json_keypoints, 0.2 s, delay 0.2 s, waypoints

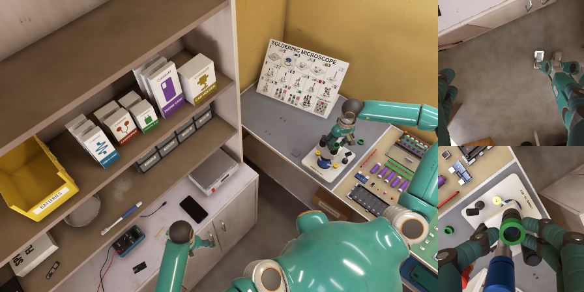R 425 -272 227, 0 1 -100, 11 99 1, 24, tips 0 -22 144, 12 20 146, -12 19 146. L 223 421 204, 0 0 -100, 0 -100 0, 126, tips 0 75 145, 12 -74 147, -12 -74 147. Base. Camera -116 332 1350, 54 -11 -84, -33 -94 -9
{"right": {"points": [424.0, -272.5, 346.9, 422.2, -293.9, 226.8, 427.0, -249.9, 227.0], "thumb": [0.0, -21.7, 144.1], "index": [11.5, 20.0, 145.8], "middle": [-11.5, 19.4, 146.2]}, "left": {"points": [223.3, 421.6, 324.4, 223.2, 348.3, 204.5, 223.1, 494.4, 204.2], "thumb": [0.0, 75.1, 145.5], "index": [11.5, -74.0, 146.6], "middle": [-11.5, -74.0, 146.6]}, "base": [0.0, 0.0, 0.000]}

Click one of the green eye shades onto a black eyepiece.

{"right": {"points": [424.8, -273.6, 368.7, 421.9, -301.1, 248.4, 428.2, -244.2, 248.9], "thumb": [0.0, -27.2, 145.1], "index": [11.5, 26.9, 145.8], "middle": [-11.5, 27.3, 146.2]}, "left": {"points": [223.3, 421.2, 324.1, 223.3, 348.1, 204.1, 223.3, 494.2, 204.1]}, "base": [0.4, 0.2, 0.000]}
